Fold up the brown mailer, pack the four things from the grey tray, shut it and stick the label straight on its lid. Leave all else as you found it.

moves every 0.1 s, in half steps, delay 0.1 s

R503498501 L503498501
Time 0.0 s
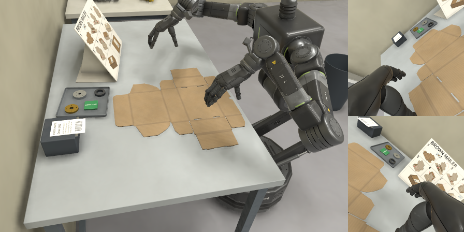C541 R496648546500600500402500481096t515488623i521606624m504606625r487607622l472604602e537630622 L551646443500600500598500519096t515512623i521394624m504394625r488393622l472396602e617639396

R503492501 L503492501
R503482501e502498493 L503482503e503484501
R503466503499500503500e507492491 L503468503e507470502
R503454503e511480489 L503454503499500503500e510458505
R505446502e512470487 L505446502e505454507
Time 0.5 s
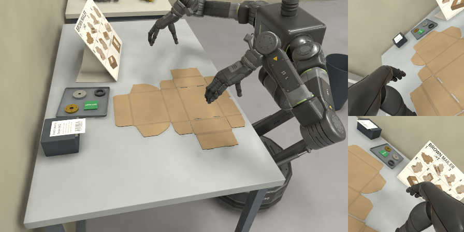C541 R497642546499600500402499481096t515488623i521606624m504606625r487607622l472604602e538628621 L552640444500600500598500519096t515512623i521394624m504394625r488393622l472396602e618634397

R503438501e509462484 L503438501e500450506
R501444502e509462486 L500444500e500452506
R501452502e511464489 L499452503e504454505
R501456502e512462493 L501456502e508454505
R501456502e510460494 L503454501e508454505
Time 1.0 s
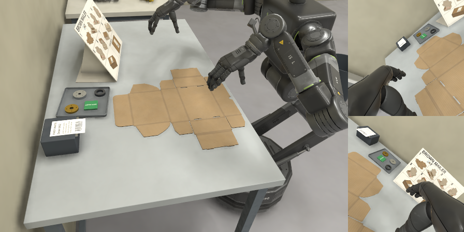C541 R497630546499600500402499481096t515488623i521606624m504606625r487607622l472604602e540620618 L552628444499600500598501518096t515512623i521394624m504394625r488393622l472396602e618625398

R501454502e510462492 L503452501e506454504
R503456501e508464493 L501454504e504456505
R501454502e508464493 L501454502e504456505
R501458502e508464493 L501456502e504458505
R501458502500500500500e507466491 L501456502500500500500e503458503
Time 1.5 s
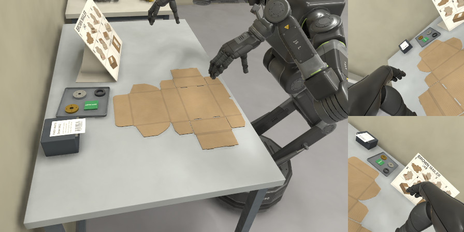C541 R496619546499600500402499481096t515488623i521606624m504606625r487607622l472604602e543611616 L552617443499600500598501519096t515512623i521394624m504394625r488393622l472396602e620613399

R503458501e507466491 L501456502e503458503
R501458502e506468489 L501458502e503458503
R501458502e506470489 L501458502e503458503
R501466502e507474491 L501464502e507460502
R501478502e507486491 L501476502e507470502
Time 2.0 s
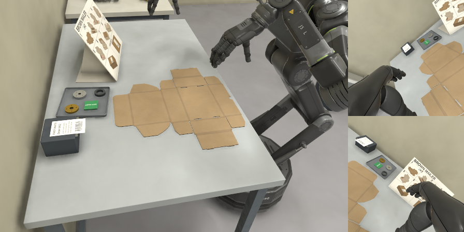C541 R496609546500600500402500481096t515488623i521606624m504606625r487607622l472604602e544603614 L552607443499600500598501519096t515512623i521394624m504394625r488393622l472396602e621603400

R501490502500500500500e503498490 Le505484502
Re501506491
hold
R503494503500500500500 L503496501500500500500
hold
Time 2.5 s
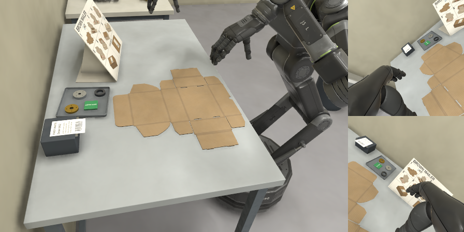C541 R496608546500600500402500482096t515488623i521606624m504606625r487607622l472604602e545602612 L551605443499600500598501519096t515512623i521394624m504394625r488393622l472396602e622599400

hold
B497504501
R501498502 L501496504 B489514502
B479526504
B471536506
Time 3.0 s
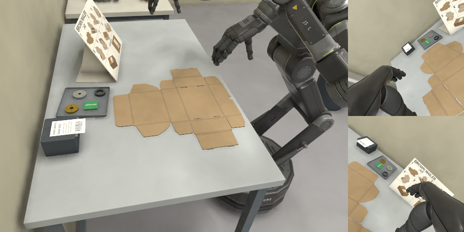C541 R498608544501600500402501481096t515488623i521606624m504606625r487607622l472604602e547602610 L554605442500600499598500519096t515512623i521394624m504394625r488393622l472396602e625599398

B468541508
B469539507
B474532506
B484519503
hold
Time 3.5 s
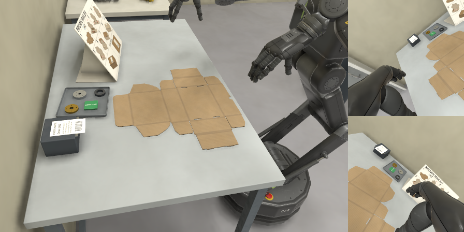C541 R520607521499600501402500479096t515488623i521606624m504606625r487607622l472604602e564602592 L578605421499600501598501522096t515512623i521394624m504394625r488393622l472396602e647599382

hold
L490498506499500498500
hold
hold
hold
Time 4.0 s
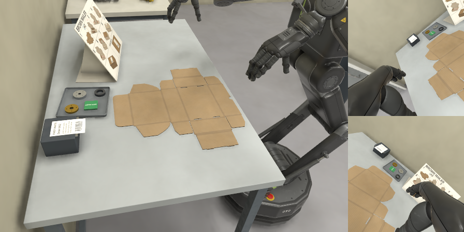C541 R518608524500600500402500479096t515488623i521606624m504606625r487607622l472604602e566602591 L576605423500600500598500521096t515512623i521394624m504394625r488393622l472396602e648599381

hold
hold
hold
hold
hold
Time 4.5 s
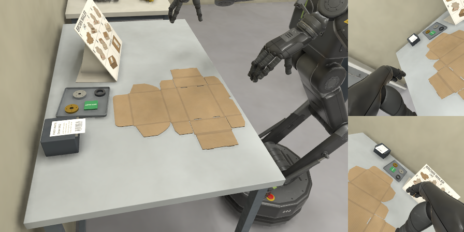C541 R519608523500600500402500479096t515488623i521606624m504606625r487607622l472604602e566602591 L577605422500600500598500521096t515512623i521394624m504394625r488393622l472396602e648599381

Lt501499500i500499500
Lt524485503i501491496m500495499r500499500
Lt552455494i503480490m500483497r499490497l498497498
Lt557427475i505465476m500470490r497479491l496495496
Lt529412457i505469475m500463481r496475486l492488490
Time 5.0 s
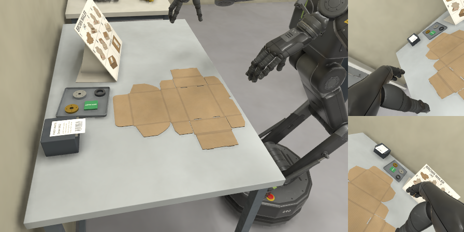C541 R519608523500600500402500479096t515488623i521606624m504606625r487607622l472604602e566602591 L577605422500600500598500521089t555485623i523382618m504382624r487387620l471395602e648599381

Lt494427458i503483484m500476486r496475482l490483484
Lt480457475i501495494m500488490r498485487l492484484
Lt486485492i500501500m500494494r499495496l496494494
Lt492495498i499512509m501501500r500502502l498498497
Lt499500501i498534515m501523512r501515510l500505504
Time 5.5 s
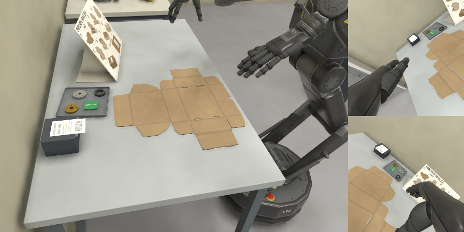C541 R519608523500600500402500479096t515488623i521606624m504606625r487607622l472604602e566602591 L577605422500600500598500521031t562400576i527359599m504349605r483359602l461380589e648599381

Lt502503503i497547507m501548513r503538513l503521510
Lt504505504i498544497m500554505r503548506l506539506
Li499527493m500539495r503543494l506542497
Lt502502501r501523492
Li500505499m500507497
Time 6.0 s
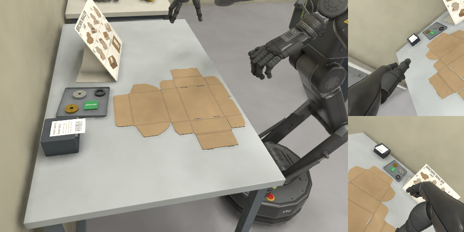C541 R519608523500600500402500479096t515488623i521606624m504606625r487607622l472604602e566602591 L577605422500600500598500521000t564404580i523417606m505411614r487416610l468425596e648599381

Lm500503498r500503497l500504497
R501500504 Lr500502498
R498512505
R488538509501500502500e508506521
R479572517e515506537
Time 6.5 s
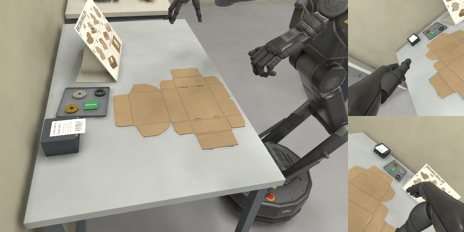C541 R518609523500600500402500479096t515488623i521606624m504606625r487607622l472604602e566602591 L577605422500600500598500521000t564404580i523420605m505416611r487421606l468431591e648599381

R470608529501502502500e525514554
R474640542502502499500e534518564
R483660556501500497500e540516570
R496666568500498496500e544512573
R511656573499498496500e544508569
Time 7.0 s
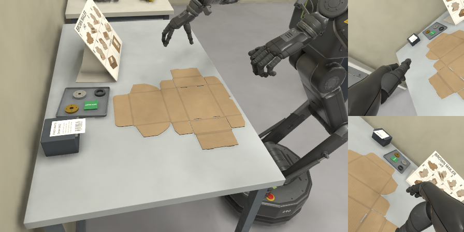C541 R512641532501600502402501479096t515488623i521606624m504606625r487607622l472604602e573605604 L577605422500600500598500521000t564404580i523420605m505416611r487421606l468431591e648599381

R524638572498498494500e542506559
R528602560498500494500e534502545
R520562540499500496500e521500526
R511528517
hold
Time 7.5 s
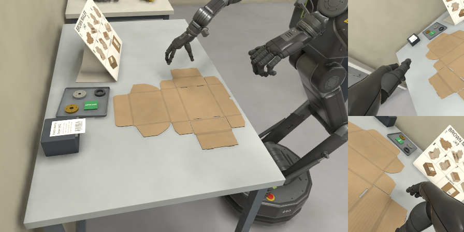C541 R517668546505600501403505478096t515488623i521606624m504606625r487607622l472604602e581606616 L577605422500600500598500521000t564404580i523420605m505416611r487421606l468431591e648599381

hold
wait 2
R501498502
hold
R501496504
hold
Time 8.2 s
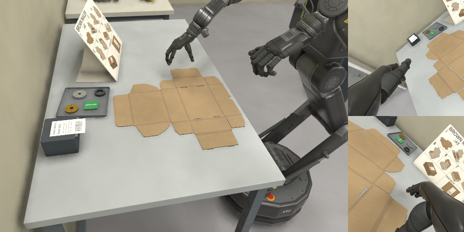C541 R517668546505600501403505478096t515488623i521606624m504606625r487607622l472604602e582607617 L577605422500600500598500521000t564404580i523420605m505416611r487421606l468431591e648599381

hold
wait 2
L496500501
L485508499503496501500
L466522500504490505500e493508503
L448536499505484509500e491510504
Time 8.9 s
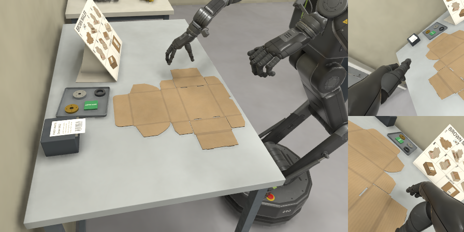C541 R517668546505600501403505478096t515488623i521606624m504606625r487607622l472604602e582606617 L576605422500600501598500522000t564404580i523420605m505416611r487421606l468431591e648599381

L430552497506482510500e484516508
L419568495505480513500e480518510
L412584495502480516500e479520512
L411598498498480518500e477524513
L416610500495484519500e476526516
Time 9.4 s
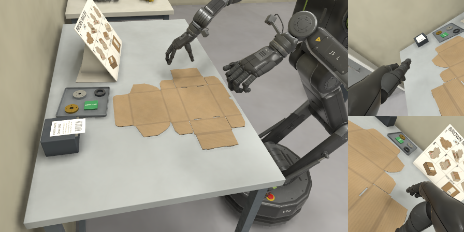C541 R517668546505600501403505478096t515488623i521606624m504606625r487607622l472604602e582607617 L557620421491599504593507537000t565404580i523420605m505416611r487421606l468431591e643603383

L425620506491492521500e477528518
L439624513488500520500e479528519
L452624521486506520500e479526519
L466620528488512518500e481524518
L481612533488518513500e483522517
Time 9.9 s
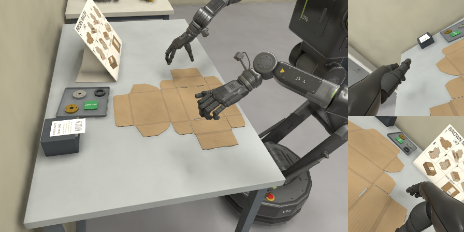C541 R517668546505600501403505478096t515488623i521606624m504606625r487607622l472604602e582606617 L539649423476597496588524541000t565404580i523420605m505416611r487421606l468431591e637609387

L492598533489520511500e485520517
L502584532490520508500e488516513
L506562526493518505500e491512510
L507542519494512502500e494508507
L504518509498506501500
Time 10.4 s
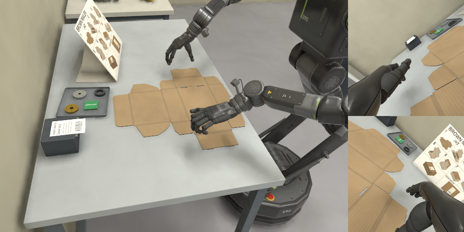C541 R517668546505600501403505478096t515488623i521606624m504606625r487607622l472604602e582606617 L536673430467594492591533524000t565404580i523420605m505416611r487421606l468431591e634614391

hold
hold
L502498499
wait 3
L503496501
L504496500
hold
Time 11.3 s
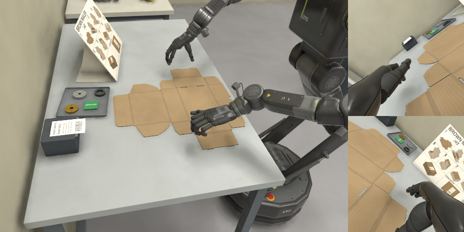C541 R517668546505600501403505478096t515488623i521606624m504606625r487607622l472604602e582606617 L536676431467594493592534521000t565404580i523420605m505416611r487421606l468431591e633614391

hold
hold
R503522501 L503520501
R504544500 L503544501
R504558500 L503558501
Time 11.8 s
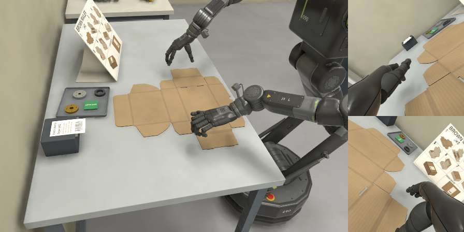C541 R517671546505600501403505478096t515488623i521606624m504606625r487607622l472604602e582607617 L537678431467594493592534521000t565404580i523420605m505416611r487421606l468431591e633615392

R503554501 L503554501
R504546500 L504546500
R504536500 L504536500
R505526502 L504524500e497510508
R507518502 L507518502e498506505
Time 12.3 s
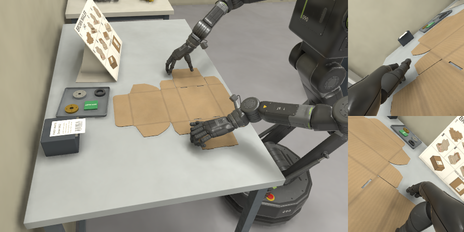C541 R518683547505600501403505478096t515488623i521606624m504606625r487607622l472604602e583613615 L537690431467594493592534521000t565404580i523420605m505416611r487421606l468431591e634622395

R523510504 L521508505e509502496
R542506509 L540506510e522502491
R554504513 L554506513e529502487
R559502514m500496501 L558504512m500503500
R559502514m500495501 L560504511
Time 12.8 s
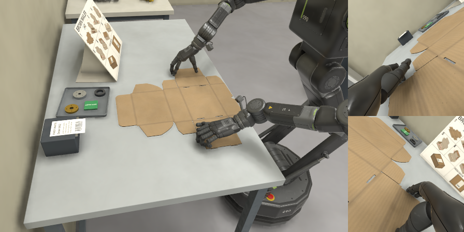C541 R525685548504600501403504478096t515488623i521606624m504610624r487607622l472604602e586613618 L544692433466594492591535521000t565404580i523420605m505414611r487421606l468431591e637622394

R559502514 L558504512m500504500
R559502514m500495501e521490526 L558504512
R561502513e520488524 L558504512499502498500
R561502513 L558504512m500503501
R559502514m500496501 L558504512m500503501
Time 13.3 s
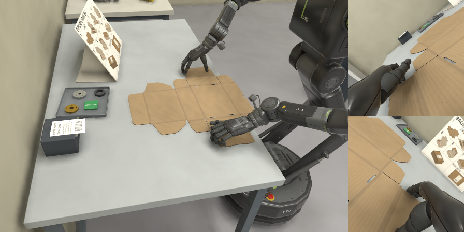C541 R539684551503600501403504478096t515488623i521606624m504607625r487607622l472604602e592612625 L558691436466594492591535520000t565404580i523420605m505415610r487421606l468431591e645623391

R554504513500502496500 L554504511
R549504511 L549506511e521496492
R545504510 L542506509m500503501e517496493
R538504509m500496502 L535506508e513496495
R524504506 L523506504501500497500
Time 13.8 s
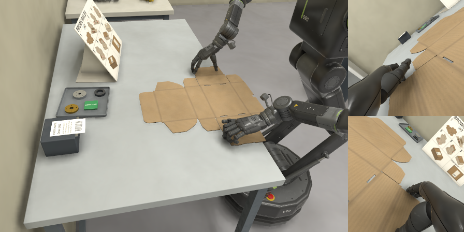C541 R550684554504600501402504479096t515488623i521606624m504607625r487607622l472604602e598611630 L569691439465594492591535520000t565404580i523420605m505415611r487421606l468431591e651622389

Lm500504500
Rm501494501 Lm500505500
hold
Rm501493501
R507500502501492497500m500493501 L491486499
R512492504500478500500i500499500 L466454496
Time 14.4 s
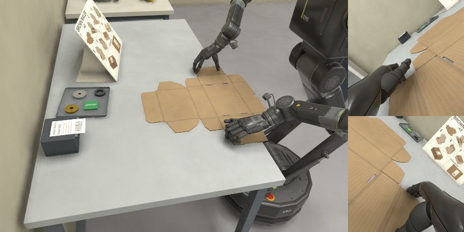C541 R552684554504600501402504479096t515488623i521606624m504608625r487607622l472604602e599610631 L571691439465594492591535520000t565404580i523420605m505415611r487421606l468431591e652622389

R516484507499466503500m500494501 L439428502503502497500
R516478509498462505500m500498500 L423426517504506494500m500498500
R516480507498464505500i500501500m500504499 L415440535505508492500m500497500e430484512
R513486506497468503500m500505499 L409450546507510491500e418486521
R508496505497474503500 L406454551507510491500m500498500
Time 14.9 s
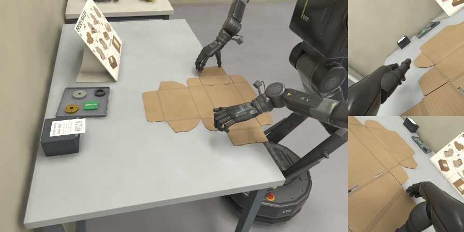C541 R556681556500600501411501454096t515488623i521606624m504602626r487607622l472604602e603604636 L556678442469595496593531518000t565404580i523420605m505418611r487421606l468431591e642617389

R506508504499484503500m500502500 L405454554508512488500
R505520502500492500500 L408456555508512488500
R502528499 L407456553509512490500
R502524499498500505500 L407456553507510491500e416472550
R504510500496502512500 L407456553507510491500e418466553
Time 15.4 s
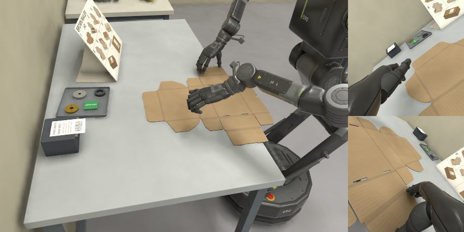C541 R557684556499600500418499443096t515488623i521606624m504606625r487607622l472604602e604603637 L533668456479598505597521510000t565404580i523420605m505416611r487421606l468431591e621614398

R508502503496502517500 L407456553507510491500
R508498503496500523500 L408460551507510491500
R510498503496500527500 L404466540506510493500
R510498503494500528500 L400480524505506496500
R510498503493500526500 L402494502503504497500
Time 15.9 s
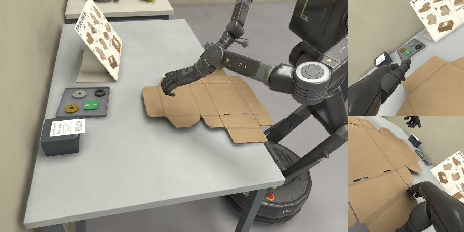C541 R557683556484599497419485443096t515487623i521606624m504606625r487607622l472604602e609604639 L510658469488599512599512502000t565404580i523420605m505416611r487421606l468431591e602606414

R508500503493500522500 L405504488
R505502502494500517500t501501501 L415510480501500502500
R503504503 L449510485
L482504492
L498500494
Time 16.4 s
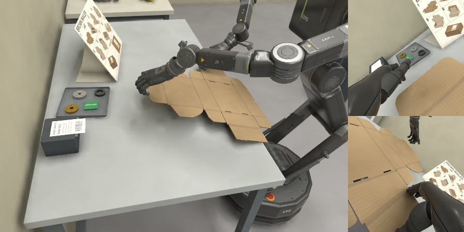C541 R558682556470595492423471444096t514487623i521606624m504606625r487607622l472604602e613605640 L488659468490599514600510500000t565404580i523420605m505416611r487421606l468431591e591603434

hold
Rt502501501
L502512499
L499532503
L499548503500502500500
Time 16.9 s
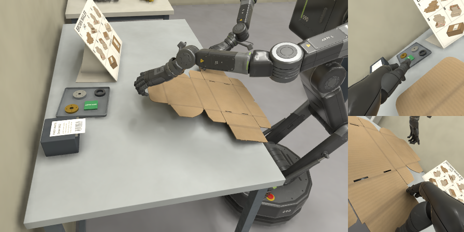C541 R558682557469595493423471444096t515488623i521606624m504607625r487607622l472604602e613605640 L488659468489598514599511501000t565404580i523420605m505416611r487421606l468431591e591604435

Rt502500500 L500552504500504500500
L506544504
L515532505
R500506500 L526518505e512508470
L536506505e517502450
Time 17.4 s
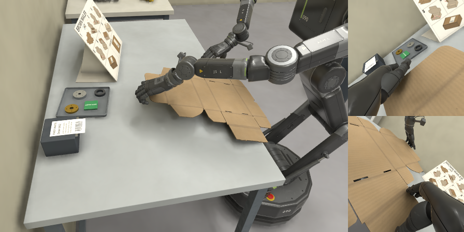C541 R558682557470595493423471444096t515488623i521606624m504607625r487607622l472604602e613605640 L489671469490599514599510499000t565404580i523420605m505416611r487421606l468431591e591609439

R506506500500504504500t502499500 L532492505
R516506498499506503500 L515478501
R516508496499506496500 L504474499
R507510497501502487500t503498499 L502476499
R497510497504502477500t504498499 L505476502
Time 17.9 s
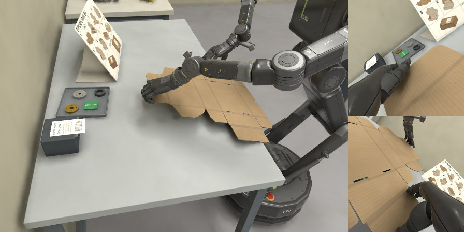C541 R560682557470595494421471446096t514489623i521606624m504607625r487607622l472604602e613606640 L494669470490598514599511499000t565404580i523420605m505416611r487421606l468431591e594608431

R494512496505502470500t505497498 L510470503500502500500
R494512496505502468500t503496498m500498500 L518462508l501500500
R495514498507500467500t503496498 L526452511503502501500
R497510499505500474500t499497499e472492489 L537434518
Rt503498499 L547416522503502501500i500500499
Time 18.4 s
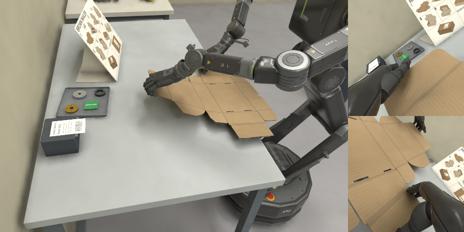C541 R559685556493600498417493445096t515485621i521606624m504607625r487607622l472604602e607605638 L497661472490598514599511498000t565404580i523420605m505416611r487421606l469431591e595606426

Rt498500499 L560406526503502501500e515462451
R505506502t500503502 L569408529503504501500i499500499e516462453
Rt496504503m499498502 L576414530503504501500e517466457
L581422531504504499500i500501499e516472464
Rt500504502 L588430532504502499500e517476467
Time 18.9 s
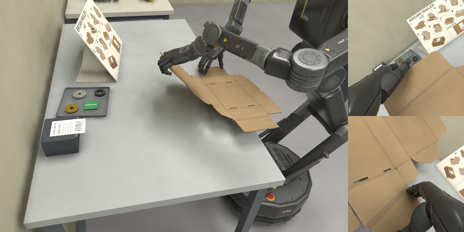C541 R559685556497600498417497445096t515485622i521606624m504607624r487607622l472604602e606604637 L511640478488598517599513497000t565404580i522418605m505416611r487421606l469431591e599598414

Rt502504501 L592438533504502500500i500502500e515476473
Rm500497501 L597448535503504501500i500502500e516482475
Rt502504501 L602456535502504499500e514488480
Rt502504502 L604466537502504499500e509490486
L605474538504504499500i501501500
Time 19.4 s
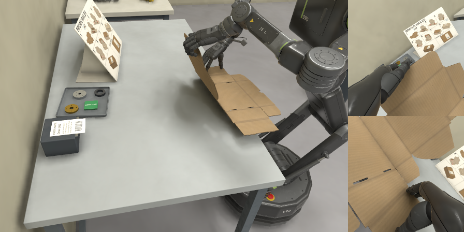C541 R559685556497600499417497445096t515487622i521606624m504607625r487607622l472604602e606604637 L535625487487597519599514495000t565404580i523420604m505416611r487421606l469431591e603593407

Rm499496501 L608486540503506497500
L608492540501510497500
L607502542500516494500
Rt501504501 L605510545499522492500i500501501e492502512
L602518546498524490500e487502516
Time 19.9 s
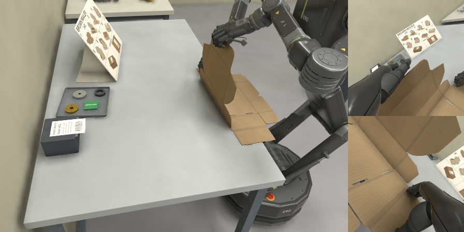C541 R559685556497600499417497445096t515487623i521606624m504607625r487607622l472604602e606604637 L561622497490597522599513489000t565404580i523420605m505416611r487421606l469431591e604593406

Rm499495501 L599526545498526488500
L597536544498528488500
L592544544498528488500
L580558535498524490500i500500499
L568574527497520493500e500548522
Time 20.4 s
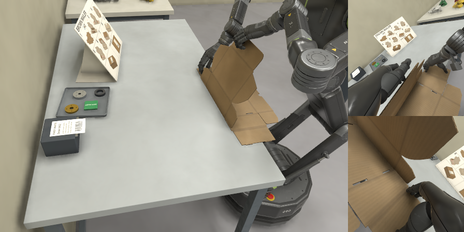C541 R559685556497600499417497445096t515488623i521606624m504607625r487607622l472604602e606604637 L587629508503598521594504467000t565404580i523420605m505416611r487421606l469431591e600597412

Rm499494501 L551590516499512496500e513558510
L533602508499506498500i499499500
Rt500504501 L518584502
L506542498
Rm500493501 L497484497
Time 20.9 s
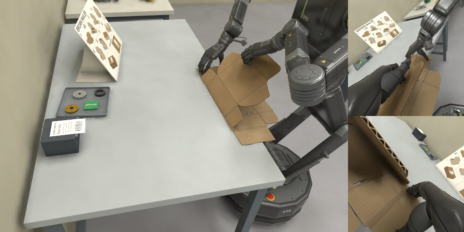C541 R559685556497600499417497445096t515488623i521606624m504607625r487607622l472604602e606604637 L599650513508598519591500458000t565404580i523420604m505416611r487421606l469431591e604611415

L488432496i500500501
L476404492500496500500i501500501e470434501
Rm500493502 L461402487501492502500e476428494
L444418477502486506500e492438484
L425432467503480507500
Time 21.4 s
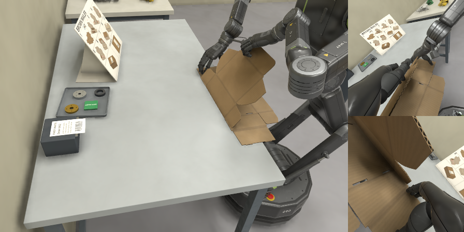C541 R559685556498600499417497445096t515488623i521606624m504607625r487607622l472604602e606604637 L594636511507598519592501461000t565404580i523419605m505416611r487421606l469431591e600602414

Rt500504501 L413448459503476507500
L410458456504474509500
Rt500505501 L407468455504474509500
L403476454502474510500e512484480
L402484457501478508500e508486488
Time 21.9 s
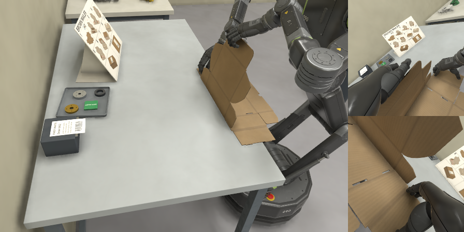C541 R559685556497600499417497445096t515489623i521606624m504607625r487607622l472604602e606604637 L573624502496597522598508480000t565404580i523419605m505416611r487421606l469431591e603594408

Rt501503500 L400492457499482509500e507494491
R503494503 L398494458500486506500e504496494
R503474503m499493501 L399494462499492503500
R501452502t500500501 L415476464
R499440498t499497500m500503499 L436450467
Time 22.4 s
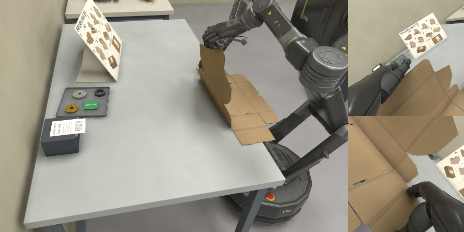C541 R560683556498600499416498445096t516492623i521606624m504601627r487607622l472604602e606603638 L547621492489597521599513494000t565404580i523419605m505416611r487421606l469431591e604592406

R502454499t499496500m501506499 L464450473
R503476497 L485470484i500500499
hold
hold
L502498499
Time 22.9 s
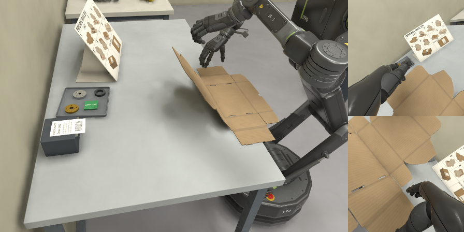C541 R559675556499600499416498445096t515487623i521606624m504606626r487607622l472604602e607599639 L538614487489597521599513494000t565404580i523419605m505416611r487421606l469431591e603588406

hold
hold
R501498497
R500496496
hold
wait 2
